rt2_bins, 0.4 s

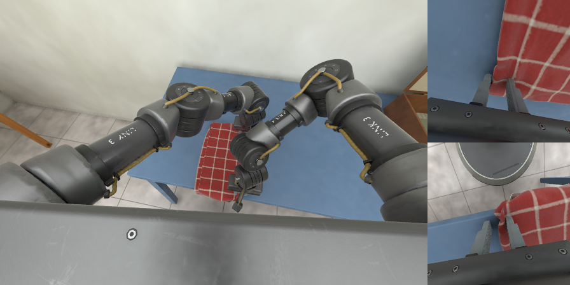R 290 -93 21, 0 0 -100, 14 99 0, 28. L 569 -119 22, 27 -4 -96, 14 99 0, 28. Base. Head 3 60. Camera 117 3 697, 50 3 -87, 5 -100 0

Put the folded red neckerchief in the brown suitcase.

0 127 122 129 128 128 128 181 126 126 129 129 127 128 181 128 128 128 128 128
